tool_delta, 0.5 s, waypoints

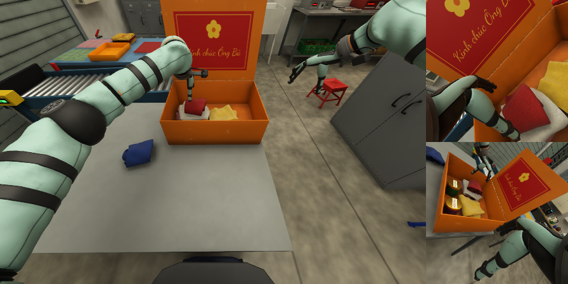R 307 250 454, 0 100 0, -67 0 74, 81, tips 13 -8 104, 18 86 105, 3 87 106. L -92 325 538, -1 100 3, 2 3 -100, 81, tips 12 11 103, 17 -89 104, 3 -89 106. Base. Head 0 36. Camera 472, 0 77 64, 100 0 0

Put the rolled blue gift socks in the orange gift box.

R500500500500500500500t500500500i500500500 L480525463501500497500t500500500i500500500m500500500 B500500500
